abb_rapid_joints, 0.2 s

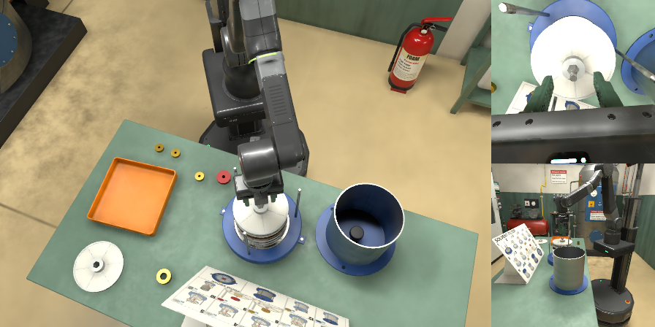R joints -1 32 86 0 62 4, 541 -56 218, -1 0 -100, 6 100 0, 56. Torso joints 466. Base. Camera 917 -110 1170, -45 4 -89, 20 98 -6
MoveAbsJ [-1.0,32.2,86.1,0.1,62.1,4.4], vmax, fine, tool0;
g_MoveTo 56.0;
Set_torso [466.3];
Set_base [0.0,0.0,0.0];

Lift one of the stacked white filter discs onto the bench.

MoveAbsJ [-1.0,34.7,88.1,0.2,57.4,4.3], vmax, fine, tool0;
Set_base [0.1,-0.1,0.0];
